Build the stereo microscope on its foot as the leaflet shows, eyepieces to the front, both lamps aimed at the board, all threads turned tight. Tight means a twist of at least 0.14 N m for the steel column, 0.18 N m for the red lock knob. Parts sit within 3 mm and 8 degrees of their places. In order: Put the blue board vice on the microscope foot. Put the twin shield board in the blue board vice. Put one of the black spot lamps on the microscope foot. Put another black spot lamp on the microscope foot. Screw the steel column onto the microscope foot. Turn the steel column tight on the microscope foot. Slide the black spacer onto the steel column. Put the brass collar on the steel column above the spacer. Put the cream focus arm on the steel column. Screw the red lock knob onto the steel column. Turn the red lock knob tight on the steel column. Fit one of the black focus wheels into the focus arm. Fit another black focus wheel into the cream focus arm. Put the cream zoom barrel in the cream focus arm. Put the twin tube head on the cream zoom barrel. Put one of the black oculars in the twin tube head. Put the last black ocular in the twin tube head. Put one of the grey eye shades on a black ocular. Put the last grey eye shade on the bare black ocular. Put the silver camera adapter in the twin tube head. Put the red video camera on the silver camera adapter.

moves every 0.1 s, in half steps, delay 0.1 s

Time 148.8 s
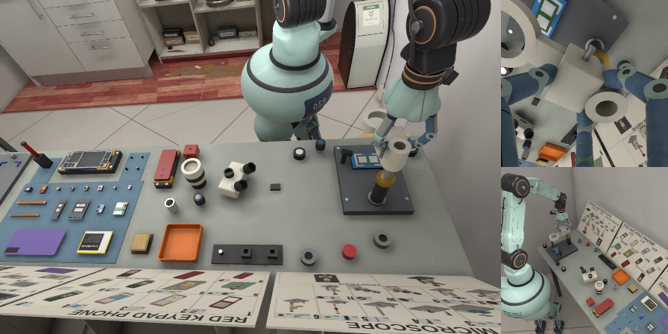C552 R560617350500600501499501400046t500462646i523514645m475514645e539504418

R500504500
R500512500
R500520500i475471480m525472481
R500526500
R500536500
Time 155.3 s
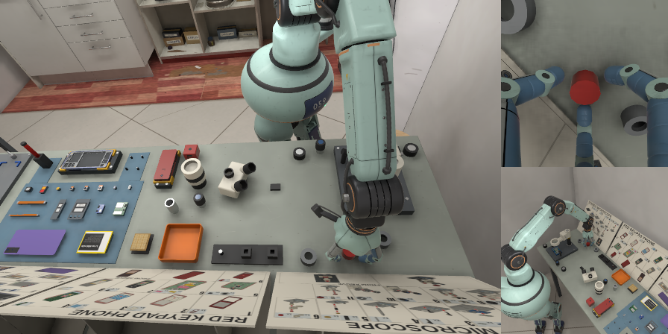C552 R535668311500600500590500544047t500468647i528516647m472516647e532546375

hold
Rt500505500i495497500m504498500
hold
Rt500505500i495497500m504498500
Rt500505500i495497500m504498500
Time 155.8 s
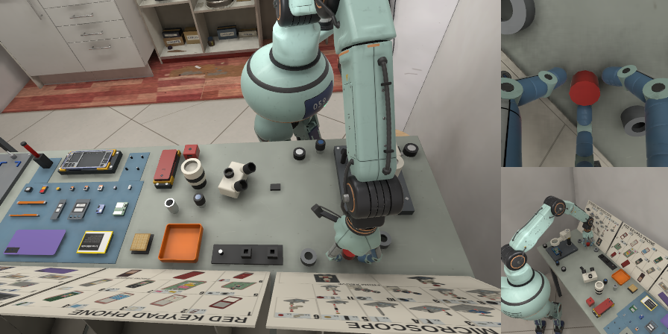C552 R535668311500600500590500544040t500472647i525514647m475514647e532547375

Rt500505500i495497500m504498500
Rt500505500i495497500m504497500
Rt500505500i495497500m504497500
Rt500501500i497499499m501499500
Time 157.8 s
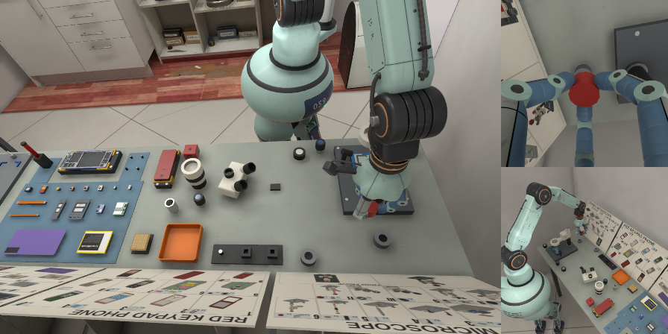C552 R544633323500600499565501576026t500480646i517510646m480511646e535520395

R544424560500442500500
R546432564502440502500
R544454562502448502500
R540478556502458500500
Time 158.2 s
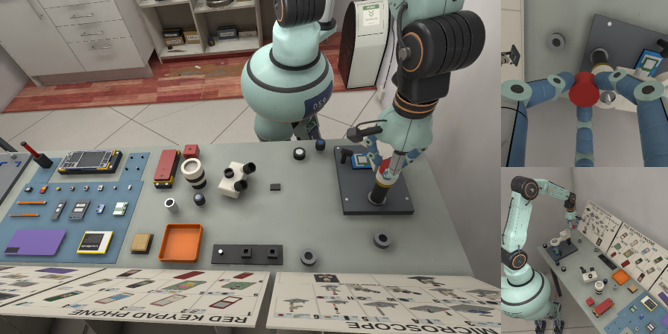C552 R554617336500600498528502596026t500480646i517510646m480511646e537509410

R524506534502476500500
R510522512502490500500
R502520500
hold
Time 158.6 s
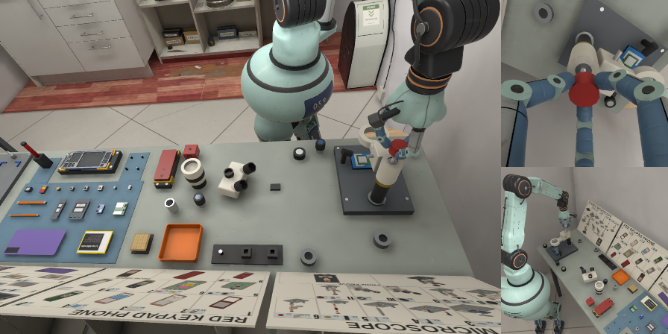C552 R560616344499600499507501600026t500480646i517510646m480511646e539506415

hold
hold
R498504498498500498500
R496510498496500498500
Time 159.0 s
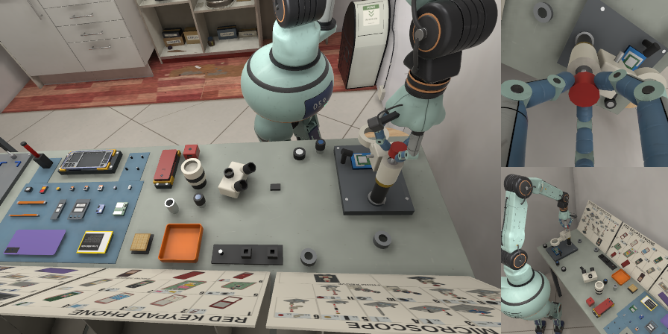C552 R560617344500600499507501600026t500480646i517510646m480511646e539506415

R496508498
R500504500
R502506500
R502510500i486490493
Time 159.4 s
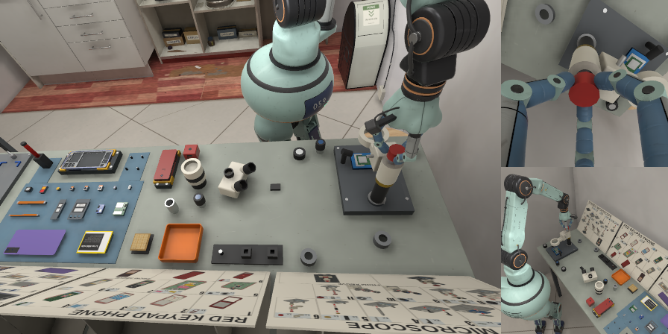C552 R559619344501600497507503600026t500480646i517510646m480511646e539506415

R500510500
R500506500
R500504500
hold
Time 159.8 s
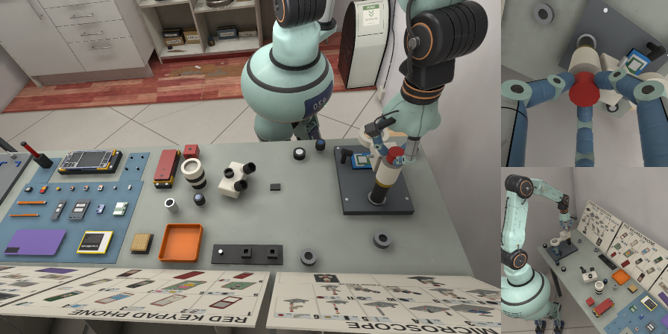C552 R559621344501600497507503600026t500480646i518510646m481512646e539507414

hold
hold
R500502500t500521489i475485484m526485484
R500506500500506502500t500531480i463479470m537478471
R500506500500532502500t500532478i462478467m538477468
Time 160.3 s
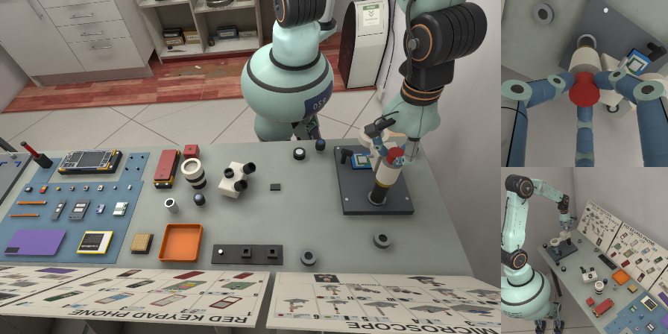C552 R559621344500600497507503600025t500480646i517509646m481511646e539507413

R500502502500564500500t500532478
R500500502500592500500t500532479
R500500500500606500500i462481468m537475468
R502500500498610500500
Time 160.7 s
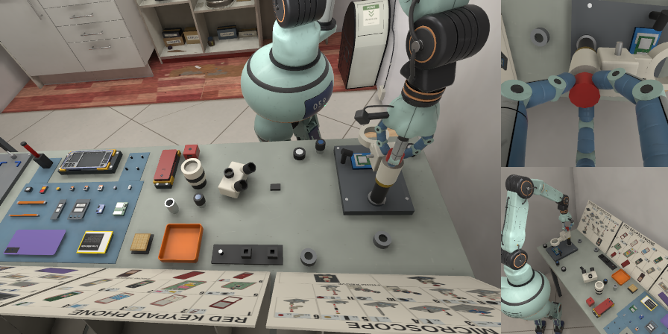C552 R559622344498600498558503582024t500481645i517508645m482513645e540508413

R502500500498612500500
R500500500500614500500
R500500500500614500500
R500500498500614500500i461481468m536474468
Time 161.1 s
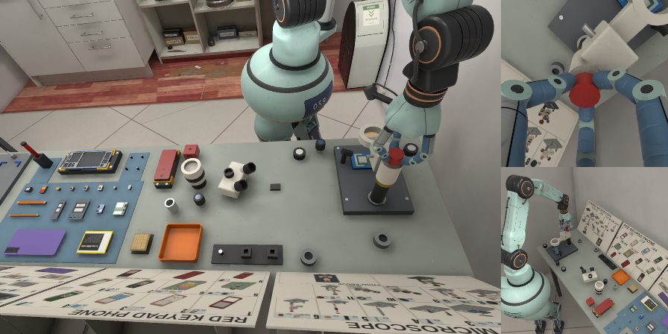C552 R559622344497600499599503510024t500481645i517508645m482513645e540508412

R500500498500614500500
R500500498500612500500
R500500498500614500500
R498500498500614500500i460482468m536473467
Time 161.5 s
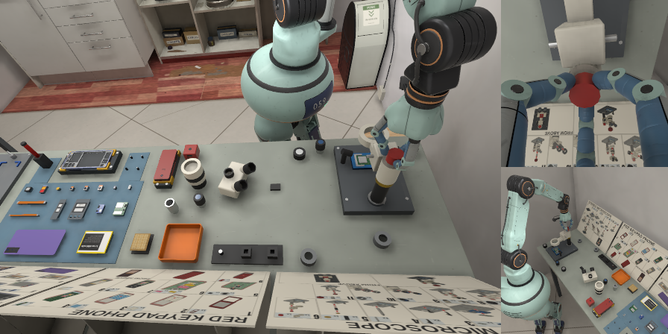C552 R560622344498600502572503431024t500481645i517508645m482513645e540509411

R498500498500612500500
R498500498500614500500
R496500498500616500500
R496500498500612500500
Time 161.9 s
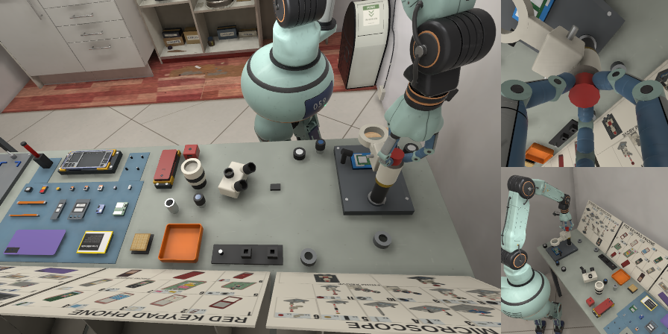C552 R560622344500600503494503400024t500481645i517508645m482512645e540509411

R496500500500612500500
R494500500500614500500i461483468m536473467
R494500500500614500500
R496500502500614500500
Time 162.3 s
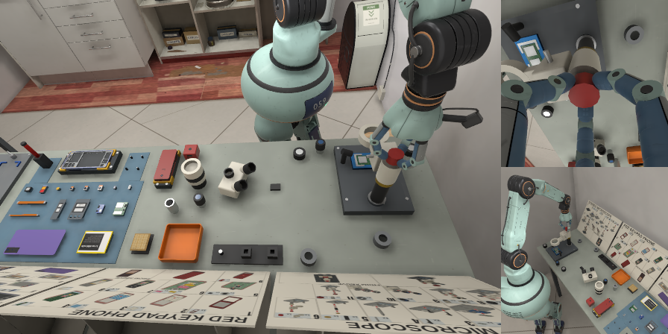C552 R560622344502600502421502439024t500481645i517508645m482512645e540509411

R496500502500614498500
R496500502500612498500
R496500504500612500500
R498500504500612500500
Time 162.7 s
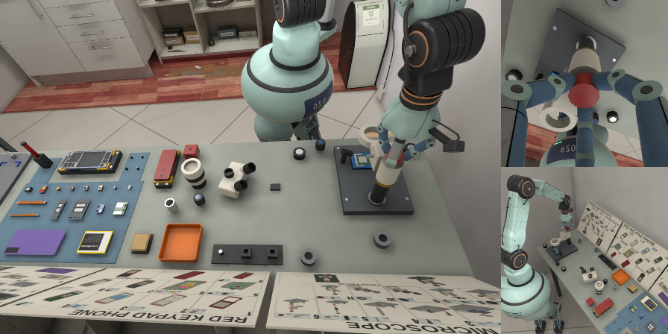C552 R560622343503600500402503521024t500481645i516508645m481512645e539508412

R498500504500612500500i461484469m536473468
R498500504500594500500
R500500504500572500500
R500500504500540500500
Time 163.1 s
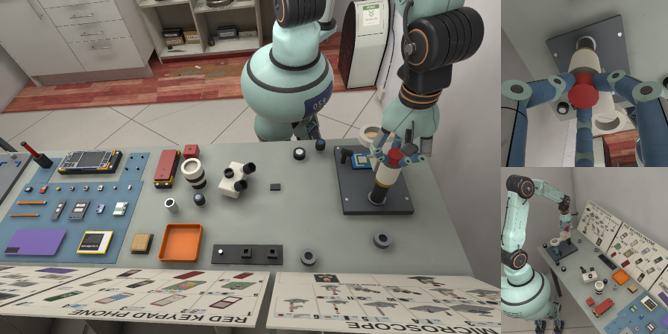C552 R559622343502600498443503582024t500481645i515509645m480511645e539508413

R502500504500512500500
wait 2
Rt500517491i479490488m522485487
Rt500499500i499500500m501500500
Rt500498500i501501500m499501500
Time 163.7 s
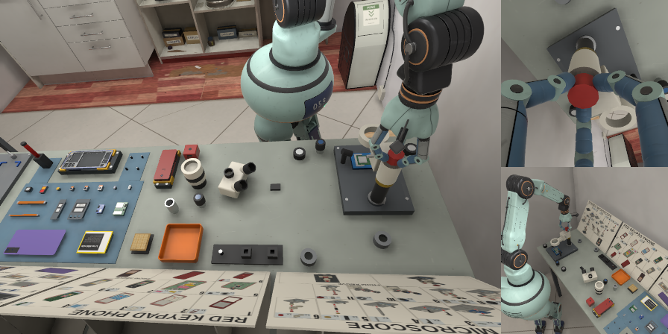C552 R559622344501600498453503588025t500480645i515509646m479511646e539508413

Rt500497500i503502500m497502500
Rt500494500i507505500m494504500
Rt500493500i508506500m494504500
R500500500i507504500m498502500
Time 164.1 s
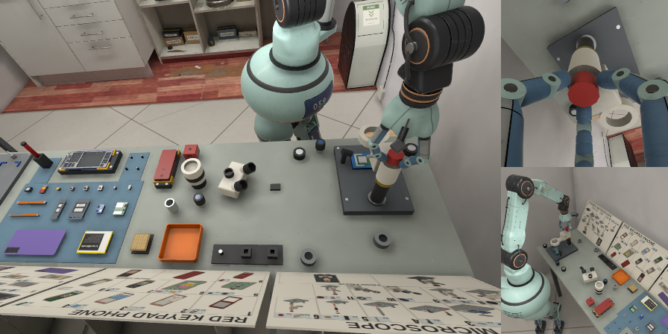C552 R559622344501600498453502588037t500474646i521513646m475514646e539508413

Rm500500501
Rt500499501i501500501
hold
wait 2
R500500500500484500500
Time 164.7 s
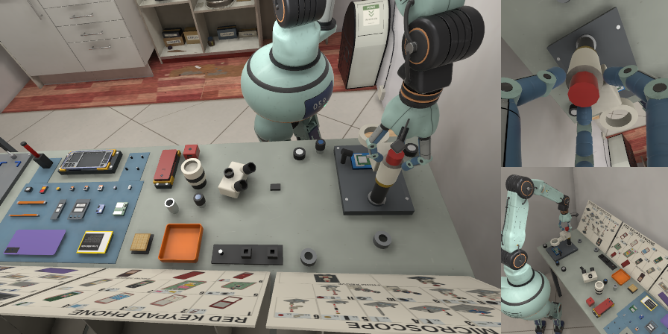C552 R559622344501600498453503588044t500470647i526515647m474515647e539508413

R500500500500452500500
R500500500500420500500
R500500500500398500500
R500500500500386500500
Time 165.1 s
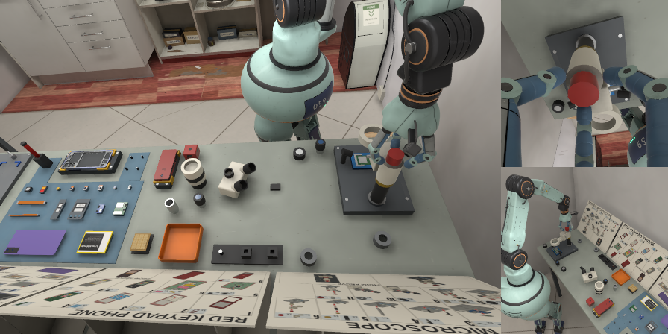C552 R559622344502600499426503567044t500470647i526515647m474515647e539508413

R500500498500384500500
R500500498500384502500
R500500500500384502500
R500500502500384500500
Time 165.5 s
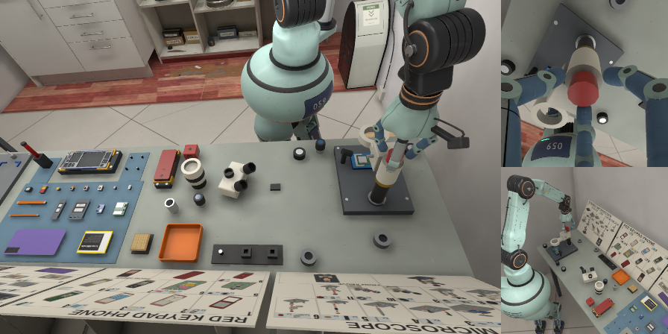C552 R559622344502600501401502487044t500470647i526515647m474515647e539508412

R500500502500386500500
R500500500500386500500
R502500500500384500500
R500500500500384500500
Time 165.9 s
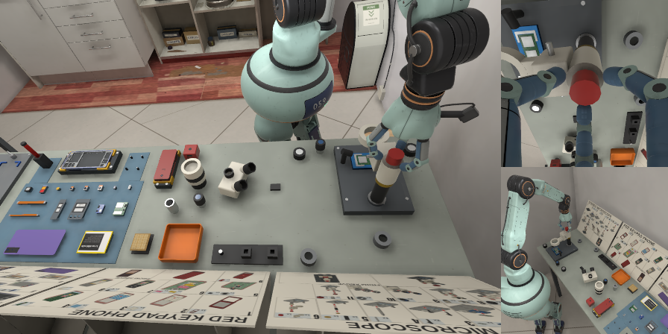C552 R559622344501600502447502415044t500470647i526515647m474515647e540508411

R500500500500384500500
R500500500500384500500
R500500500500386500500
R500500500498386500500
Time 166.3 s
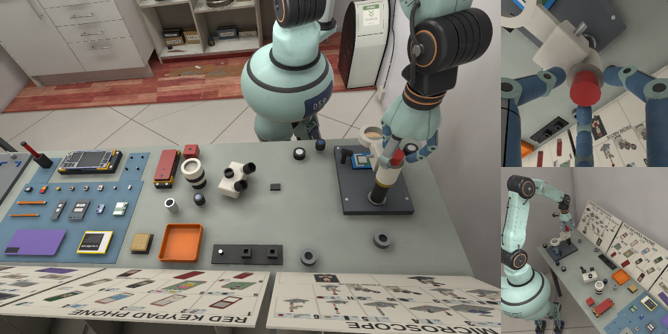C552 R560622344499600502533502406044t500470647i526515647m474515647e540509411

R500500500498384500500
R500500500500382500500
R500500500500386500500
R500500500500384500500
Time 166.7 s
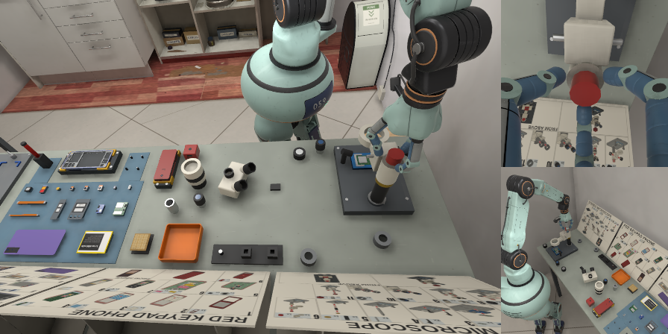C552 R559622344499600500593501465044t500470647i526515647m474515647e540508412

R500500500500384500500
R500500500500384500500
R498500500500384500500
R498498500500384500500
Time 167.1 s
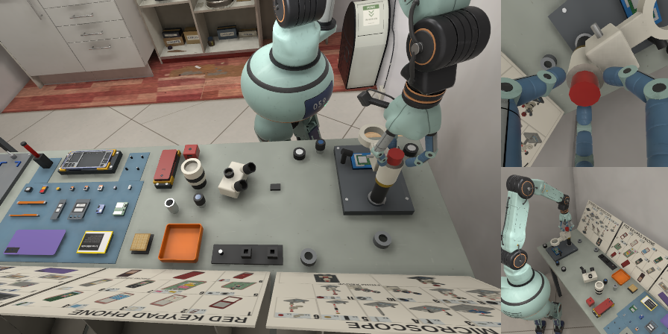C552 R560622344500600500587500549044t500470647i526515647m474515647e540508412

R500498500500384502500
R500500500500394502500
R500500500502414500500
R500500500502442500500
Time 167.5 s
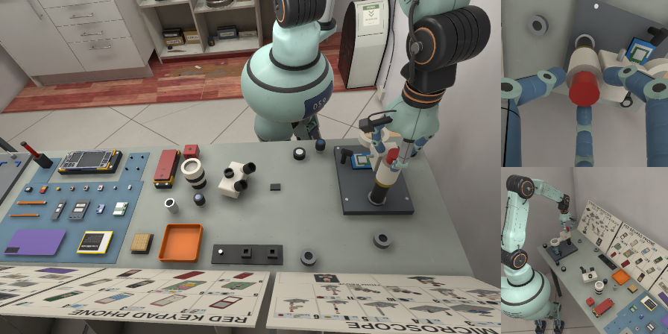C552 R559622344499600500520500598044t500470647i526515647m474515647e540508412

R500500500500474500500
hold
hold
Rt500506500i495497500m505498500
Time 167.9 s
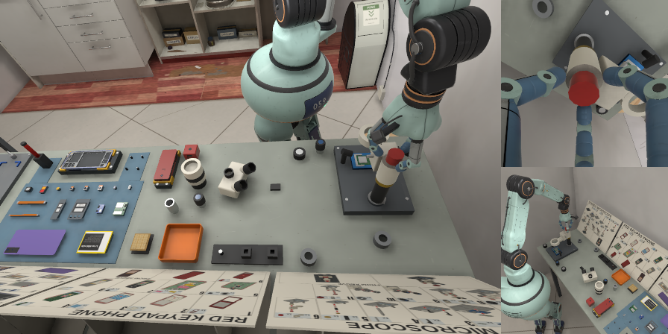C552 R559622344500600500494500600044t500470647i526515647m474515647e540508412

hold
Rt500506500i495497500m505497500
Rt500506500i495497500m505497500
Rt500506500i495497500m505497500
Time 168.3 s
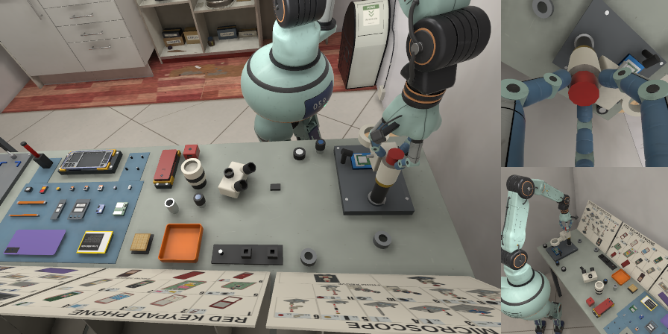C552 R559622344500600500494500600032t500476647i521512647m479512647e540508412

Rt500501500i495497500m502499500
Rt500503499i498499499m502498499
Rt500516493i482490490m519489490
Rt500528485i469482477m532481477
Rt500527485
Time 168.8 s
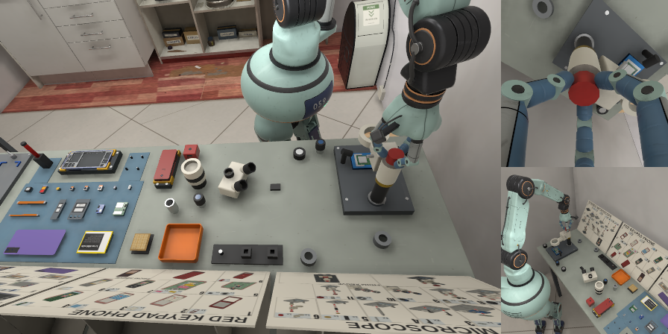C552 R559622344500600500494500600025t500479647i517510647m481511647e540508412

hold
hold
Rt500525486
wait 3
R500498502500506500500
R500498502500534500500
R500498500500566500500
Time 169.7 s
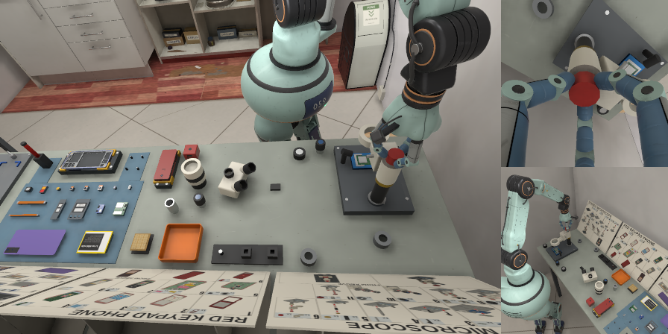C552 R559622344500600500496500600024t500480647i517510646m482511646e540508412

R500498500500592500500
R500498500500606500500t500527484i468482476m532480476
R500500500500614500500t500530482i465480472m535478472
R500498500500616500500t500532479i462478467m538476467
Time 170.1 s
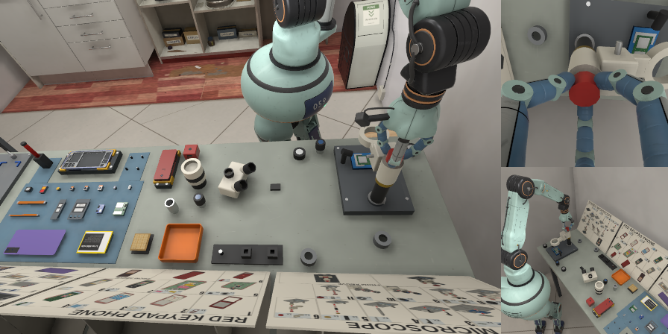C552 R559622344500600500557500582024t500480646i517510646m482511646e540508412

R500498500500618500500t500533478i461477465m539476465
R500498500500616500500
R500498500500616500500
R500498500500616500500
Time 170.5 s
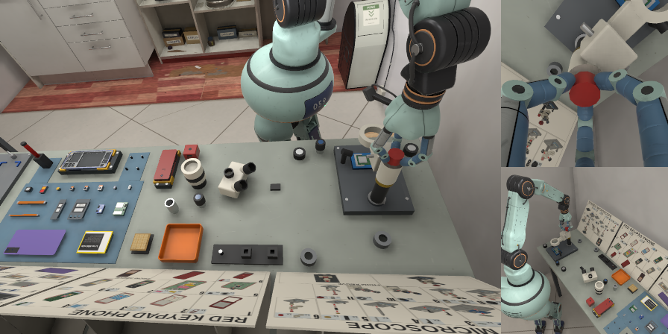C552 R559622344500600500600500508024t500481646i517510646m482511646e540508412

R500498500500616500500
R500498500498616500500
R498498498498616500500
R498498498500616500500
